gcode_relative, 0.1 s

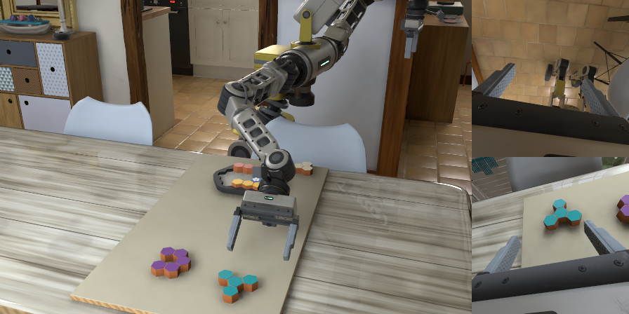R 306 -876 64, 18 -85 -50, -98 -20 0, 106. L 342 276 249, 0 0 -100, 4 -100 0, 110. Base. Camera 688 -1641 645, -45 80 -40, 87 49 -1

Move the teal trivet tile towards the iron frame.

T1 G91 G1 X-12.5 Y-3.7 Z-0.1 A0.0 B-0.1 C-0.8 S106.1
T2 G91 G1 X0.4 Y-0.9 Z0.0
M100 (base) 0.0 0.0 0.7
